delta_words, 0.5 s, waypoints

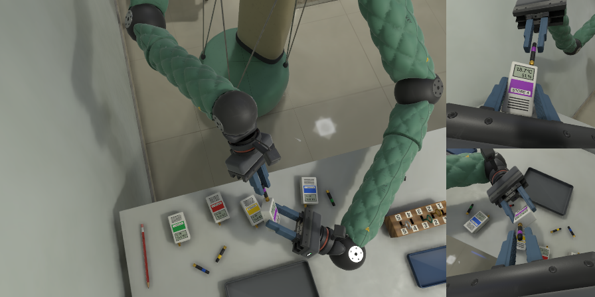R 93 711 148, 33 78 -54, -64 -24 -73, 16. L 126 775 87, -89 -19 41, 29 46 84, 44. Camera 923, 0 95 32, 100 0 0

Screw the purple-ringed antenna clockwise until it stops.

R right 1 tipnear 14 ccw 34 tipleft 23 L left 1 up 1 tipaway 0 close 10
